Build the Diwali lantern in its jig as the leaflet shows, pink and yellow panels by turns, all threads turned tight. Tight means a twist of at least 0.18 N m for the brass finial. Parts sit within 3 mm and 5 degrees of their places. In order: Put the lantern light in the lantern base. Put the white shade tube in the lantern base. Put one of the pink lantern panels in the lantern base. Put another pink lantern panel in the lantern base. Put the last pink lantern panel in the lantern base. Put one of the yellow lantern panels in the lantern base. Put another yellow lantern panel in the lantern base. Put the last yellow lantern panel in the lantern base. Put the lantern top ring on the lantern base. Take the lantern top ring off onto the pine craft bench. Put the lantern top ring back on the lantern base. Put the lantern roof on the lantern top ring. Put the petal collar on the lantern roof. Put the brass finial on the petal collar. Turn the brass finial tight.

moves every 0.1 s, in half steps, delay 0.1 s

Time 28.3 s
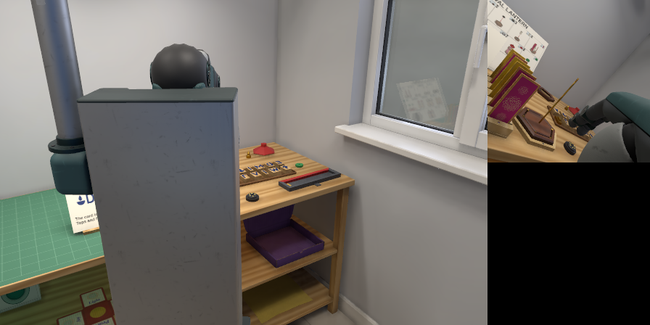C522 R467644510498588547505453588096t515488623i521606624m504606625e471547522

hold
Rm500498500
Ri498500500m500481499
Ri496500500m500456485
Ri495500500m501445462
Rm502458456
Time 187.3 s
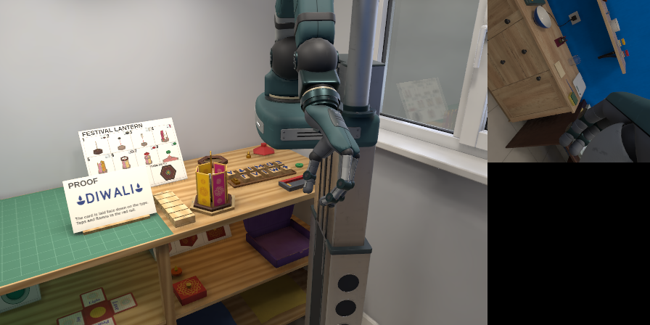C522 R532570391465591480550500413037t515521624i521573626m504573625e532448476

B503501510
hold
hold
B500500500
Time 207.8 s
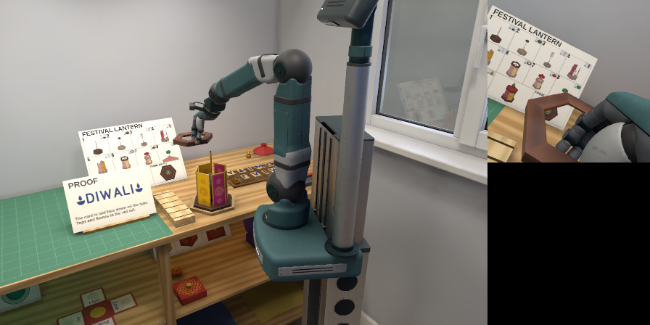C522 R454612590475597494466497594019t515528624i521562626m504562625e534535501

R504498498 B456499530
R504498498 B445498536
B440498539
B439498541
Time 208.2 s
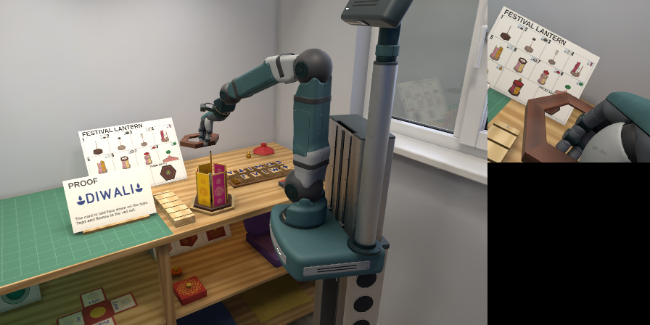C522 R464611585476597492459497591019t515528624i521562626m504562625e548535502

B442498538
B451498532
B464499523
B480500512
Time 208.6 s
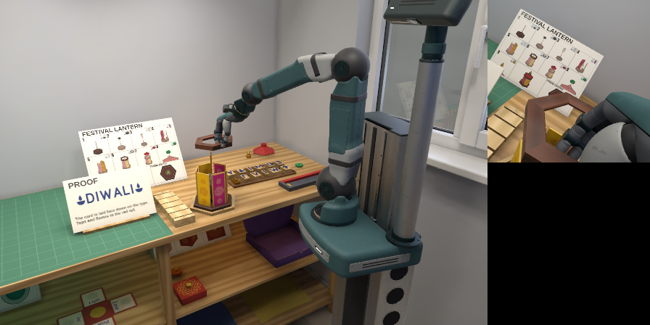C522 R479611579476597490449497586019t515528624i521562626m504562625e572535506

R496502500
hold
hold
hold
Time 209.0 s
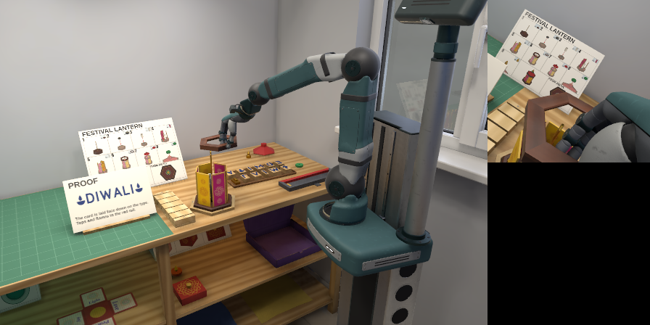C522 R482612578477597489447497585019t515528624i521562626m504562625e577535507

hold
hold
R484512512501502502500
R468524525501504506500
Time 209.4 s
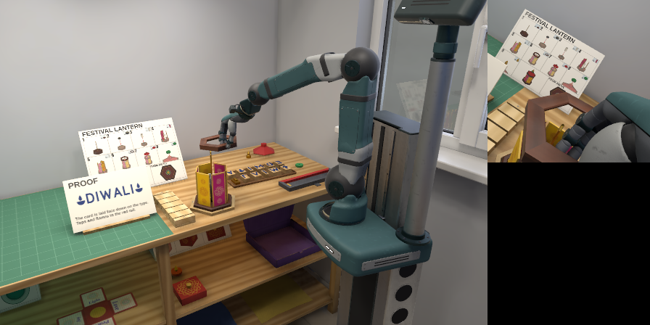C522 R482612578477597489448497585019t515528624i521562626m504562625e576535508

R456548533501504506500
R456566533501504506500
R472584520
R488592508502502504500
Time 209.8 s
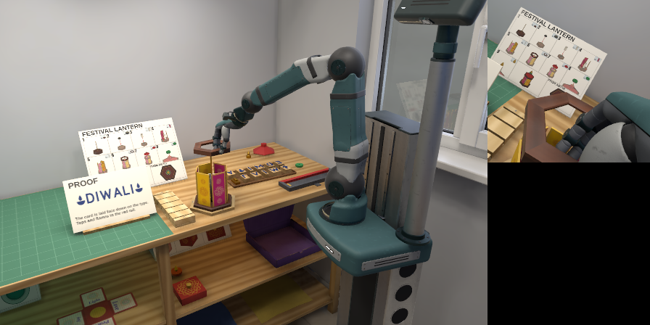C522 R475620584473596490450495586019t515528624i521562626m504562625e568535515

R500580500
R502558499
R503532501
hold
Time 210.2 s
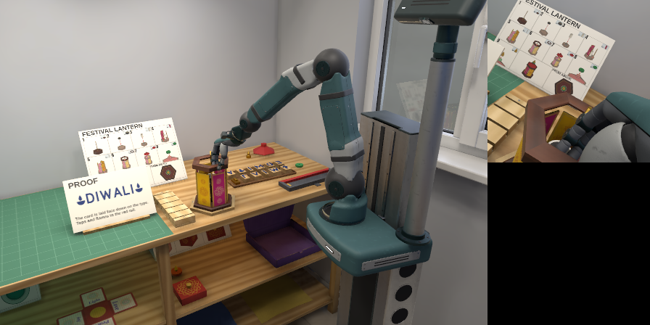C522 R473636585472595490450494586019t515528624i521562626m504562625e560537521

Rt500510497i500491497
hold
hold
hold
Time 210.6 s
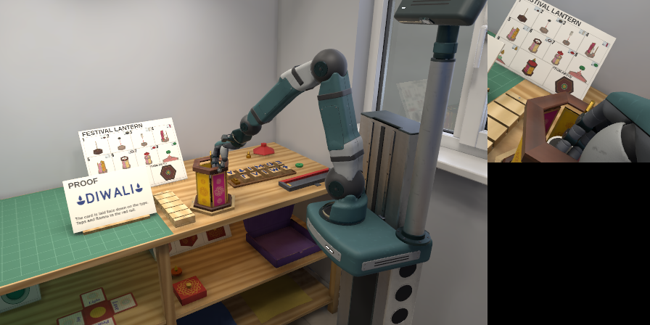C522 R473638585471595491450494587019t514528624i521562626m504562625e559537521

R501500497
R501502497
R500504500
R500506500
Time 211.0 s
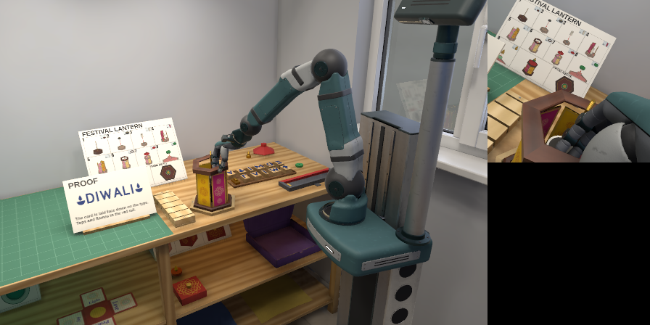C522 R473638585471595491450494586018t513528624i521561626m504561625e560537521

R500506500t503510498
R500506500
R500506500
R500506500
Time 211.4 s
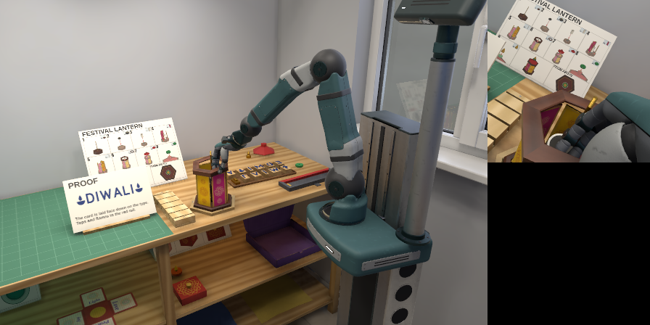C522 R473639585471595491450494586018t514528624i521561626m504561625e559537522

R500506500
R500506500
R500506500
R500504500
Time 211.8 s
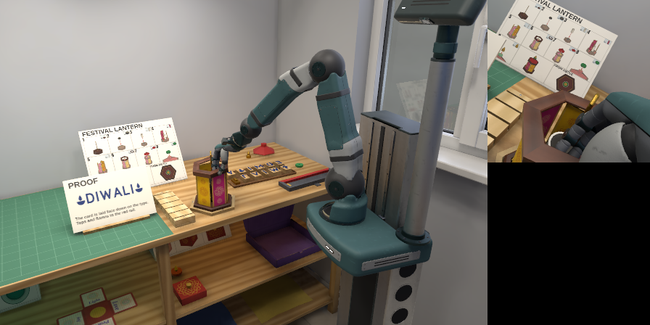C522 R473641585471595491450494586018t514528624i521561626m504561625e558538523

R500504500
R500506500
R500506500
R500504500
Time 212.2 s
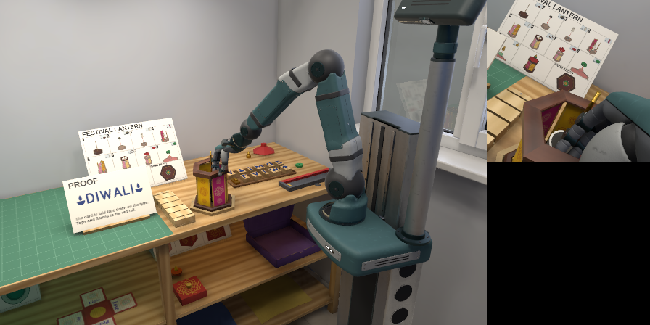C522 R473641585471595491450494586018t514528624i521561626m504561625e558538523

hold
hold
Rt502508498i500494498m500499499
Rt501503500i500498500
Rt500499500i500501500m500501500
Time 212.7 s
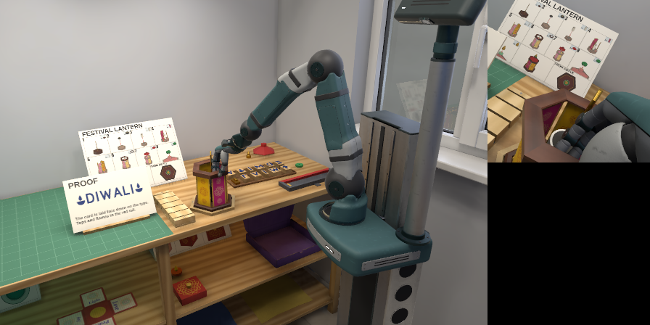C522 R473642585471595490450494587019t514528624i521562626m504561625e557538523

Rt500497500i500503500m500503500
Rt500495500i500505500m500505500
Rt500493500i500510500m500510500
Rt501496500i500507500m500508500
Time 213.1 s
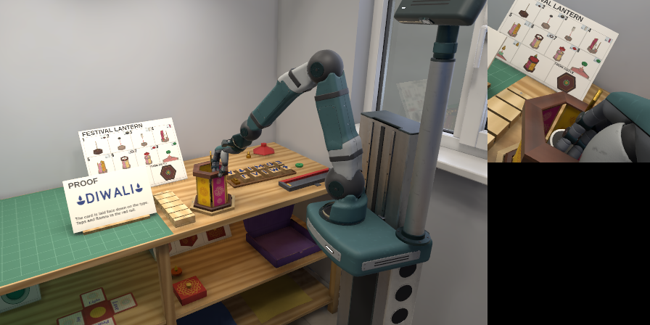C522 R473642585471595491450494586025t514525624i522565626m504564625e557538523

Rt501500500m500504500
hold
hold
hold
hold
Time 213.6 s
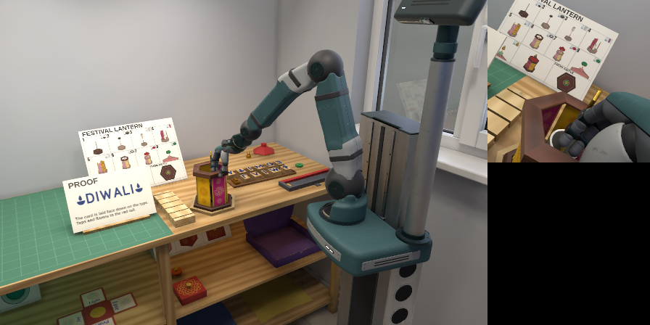C522 R473642585471595491450494586034t515522624i522572626m504571625e557538523

R500496500
R500478500
R497458499500500500500
R485450487502494499500
R466456472504486498500
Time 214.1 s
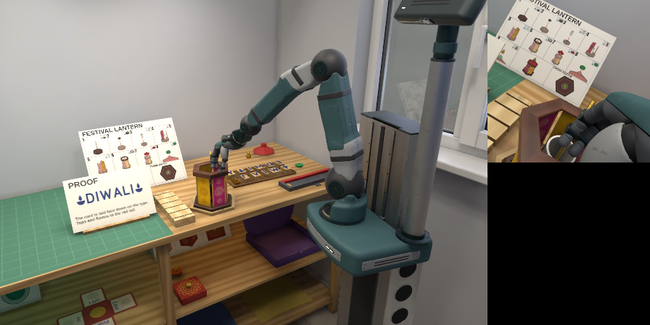C522 R473636585471595491450493586034t515522624i522572626m504571625e559537522

R442474451504476496500
R423488435506470495500
R417498423509466496500
R418500416509464496500
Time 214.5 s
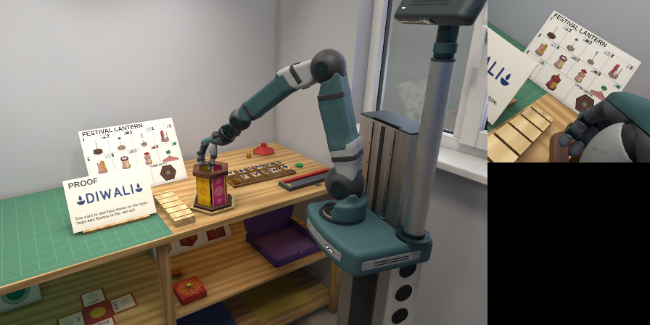C522 R461632575476597490436492576034t515522624i522572626m504571625e559537520

R424500410509464496500
R426500405510466497500
R430498403508466498500
R434498399508466498500
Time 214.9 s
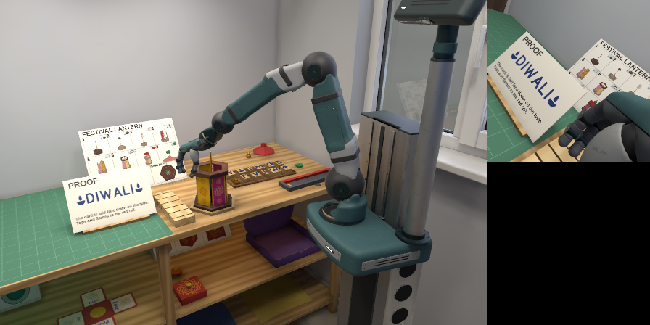C522 R446632558482598491419490557034t515522624i522572626m504571625e552539519

R439500399508466498500
R444500396509468500500
R447500392509468500500
R452500390509468500500
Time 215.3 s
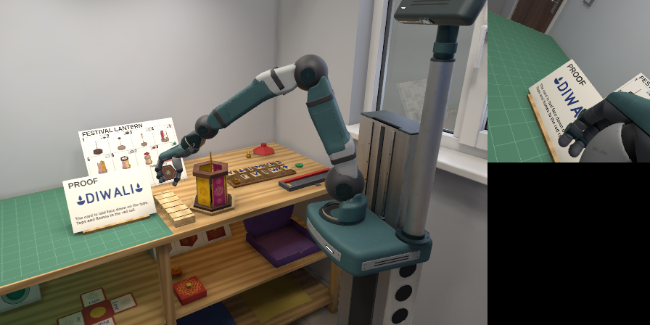C522 R433631537485599494407488533034t515522624i522572626m504571625e544541516

R457500390509468500500
R462500387509468500500
R465500385509468500500
R471500383507470501500
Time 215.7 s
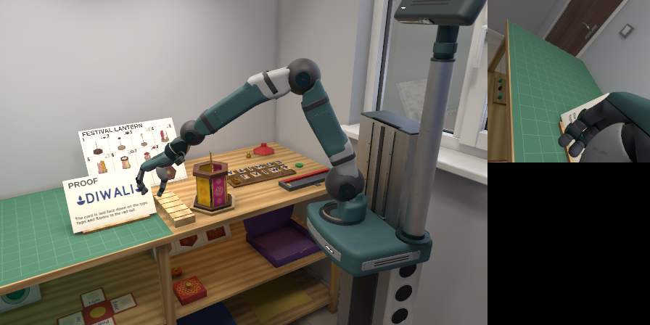C522 R425631518487599497402487514034t515522624i522572626m504571625e540542513

R476498385507470501500
R481498385507470501500
R482498384508470503500
R486500382508470503500
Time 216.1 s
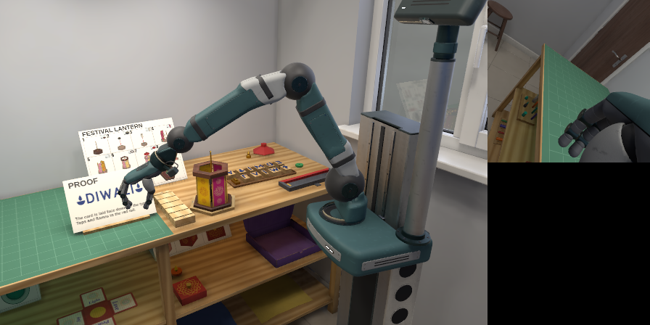C522 R420631496487599501401487492034t515522624i522572626m504571625e535544507

R493500383508470503500
R498500383507472501500
R502498383508472503500
R505498384506472504500
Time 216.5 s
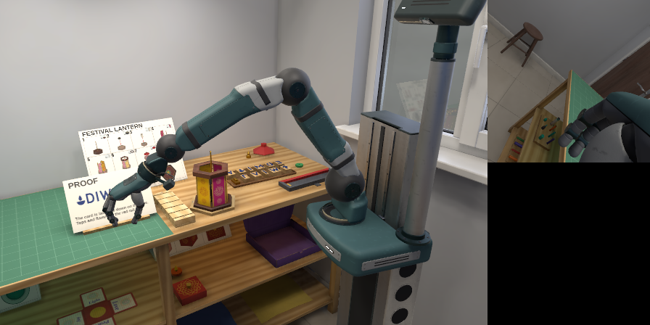C522 R418631473485599504405487471034t515522624i522572626m504571625e532547501

R511500383506472504500
R515500386506472504500
R519500386506472504500
R520498387506472504500
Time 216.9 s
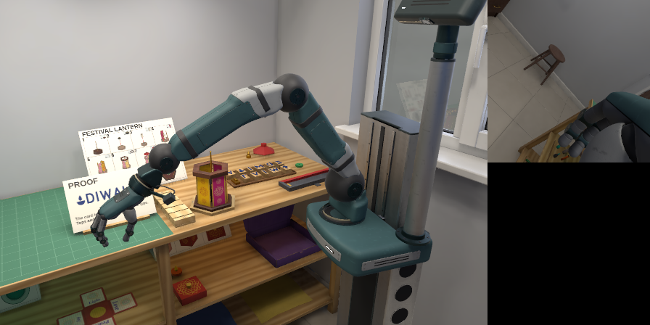C522 R420631447482598506415487449034t515522624i522572626m504571625e529550492

R524500392506474504500
R526500400506476504500
R524500421504480503500
R518498442504486503500
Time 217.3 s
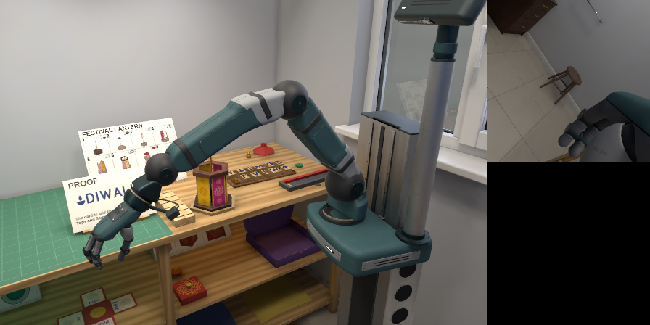C522 R423631430479597507424488436034t515522624i522572626m504571625e528552486

R513500467501492502500
hold
hold
hold
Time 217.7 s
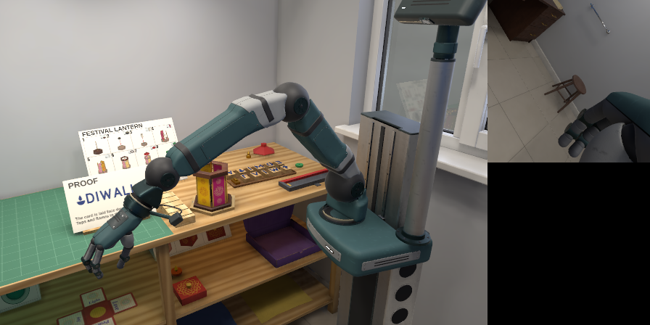C522 R425631424477597507427488433034t515522624i522572626m504571625e528553483

B500500499
B499500494
B498500484
B496500472
R499498503 B495500461
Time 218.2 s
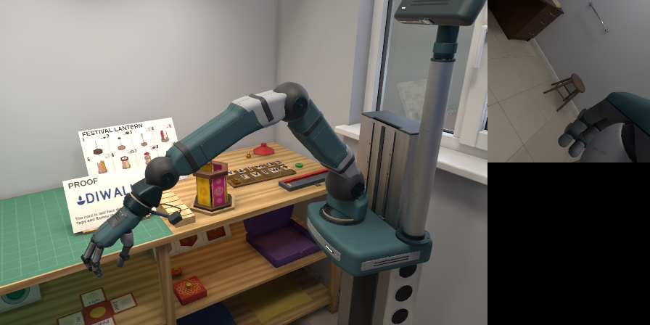C522 R424631427477597508426488434034t515522624i522572626m504571625e528553485

B494500451
R498500501 B493500441
R498502501 B492501433
R499500503 B491501426
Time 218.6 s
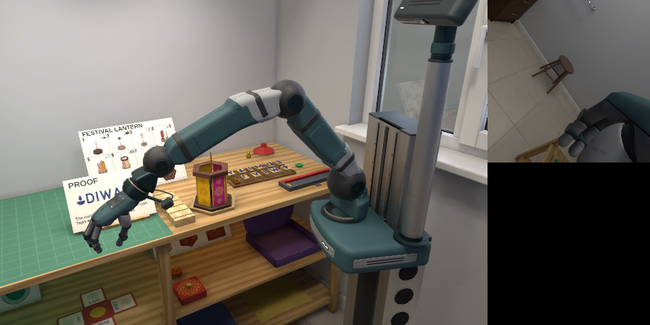C522 R416630450479597511418488444034t515522624i522572626m504571625e527553494

B491501421
B490501418
B490501417
B490501417
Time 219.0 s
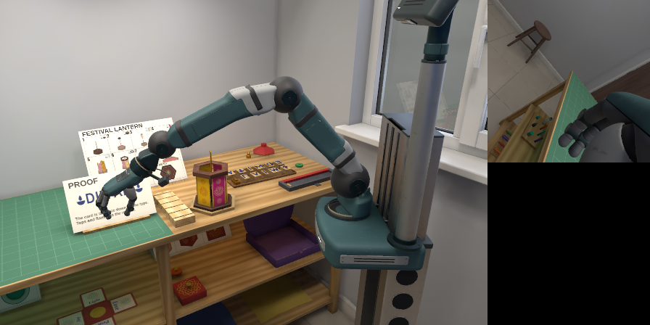C522 R410630491481597515408488464034t515522624i522572626m504571625e528553508

B490501419
B491501422
B492501428
B492501434
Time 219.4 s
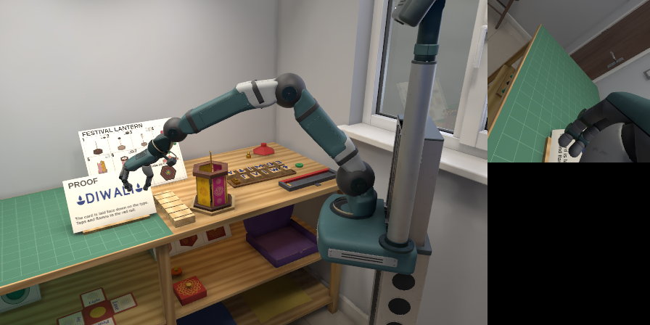C522 R414630533485597519402488486034t515522624i522572626m504571625e533553523

B493501443
B495501453
R500500500 B496501464
B497500474
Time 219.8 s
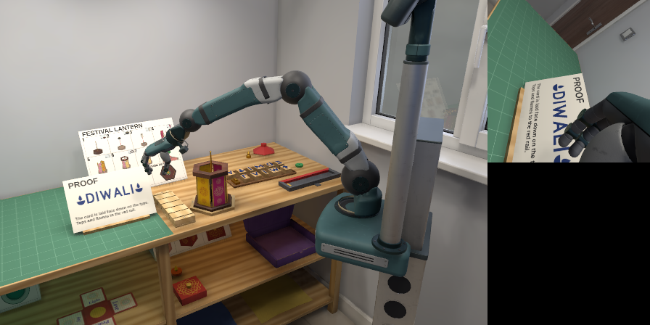C522 R423630563489597521401488503034t515522624i522572626m504571625e538553533

R501498497 B498500486
R500500496 B500500493
B502500490
B505500480
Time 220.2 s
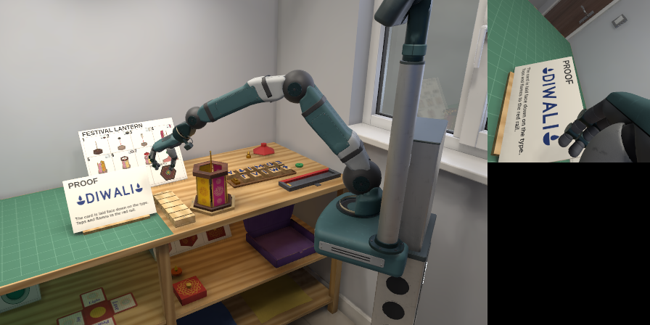C522 R426630570490597521401488508034t515522624i522572626m504571625e540553535

R500500504 B507500469
R500500504 B508500459
B510500449
R501498502 B511500441
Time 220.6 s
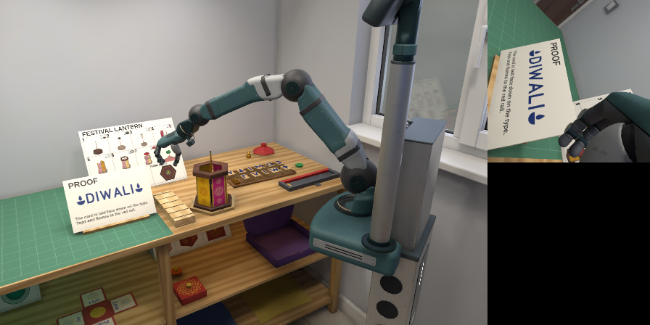C522 R429631585491597522402488515034t515522624i522572626m504571625e540553541

B513500433
R501500502 B514499427
B516499421
B517499417
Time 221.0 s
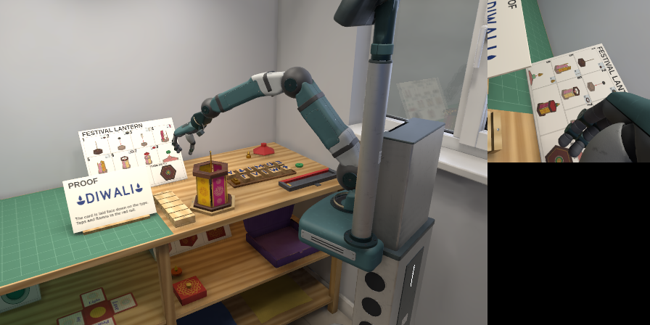C522 R441630618496597524406488532034t515522624i522572626m504571625e542553555

R501500502 B517499413
B517499410
B518499409
B518499410
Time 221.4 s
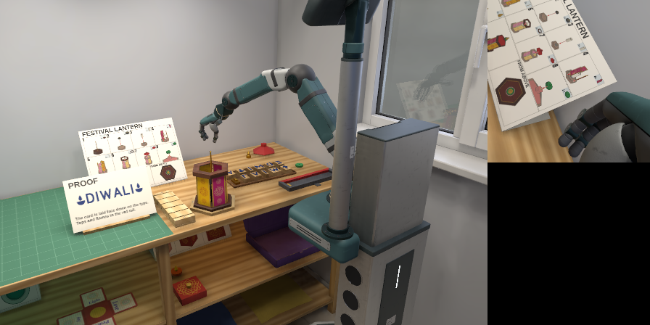C522 R464630657501597524416488553034t515522624i522572626m504571625e548553572

B517499412
B516499415
B516499420
B515499426
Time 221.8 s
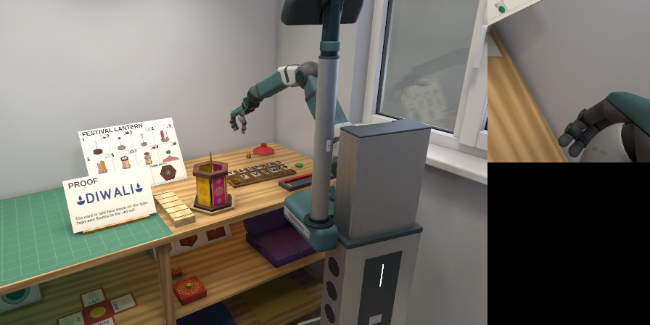C522 R497630689507597523431488572034t515522624i522572626m504571625e559553587

R500500500 B514499433
B512499441
B510499450
R499500498 B508500460
